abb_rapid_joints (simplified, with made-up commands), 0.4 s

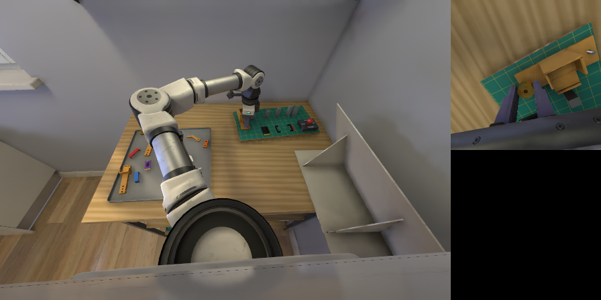R joints -32 98 95 94 82 84 -140, 766 -135 60, 0 0 -100, 98 -18 0, 25. Torso joints 639. Base. Head -3 54. Camera 243 -4 571, 58 -3 -81, -6 -100 0
MoveAbsJ [-32.4,97.9,95.4,94.0,82.4,83.8,-140.2], v10, fine, tool0;
g_MoveTo 25.1;
Set_torso [639.5];
Set_base [0.0,0.0,0.0];
Set_head [-3.3,54.4];

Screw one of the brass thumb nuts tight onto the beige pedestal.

MoveAbsJ [-32.4,97.4,96.0,94.1,82.9,83.3,-141.1], v20, fine, tool0;
g_MoveTo 22.4;
Set_base [-0.2,0.1,0.0];
